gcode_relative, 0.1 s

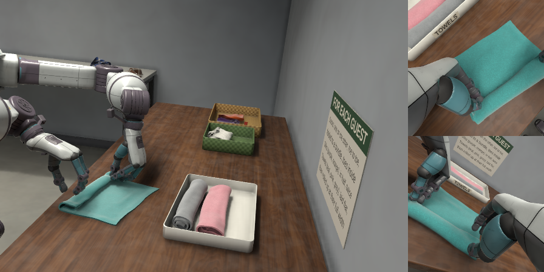R 622 -132 865, 21 -4 -98, 97 -12 21, 31, tips 21 33 153, 30 83 155, 5 84 154. L 694 40 834, -58 3 -82, -77 30 56, 0, tips 21 -50 153, 31 -62 155, 5 -64 154. Base. Camera 1093 -1069 1402, -10 94 -33, 99 14 9

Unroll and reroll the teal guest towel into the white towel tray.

T1 G91 G1 X-0.7 Y0.1 Z-0.1 A0.2 B-0.2 C0.0 S30.7
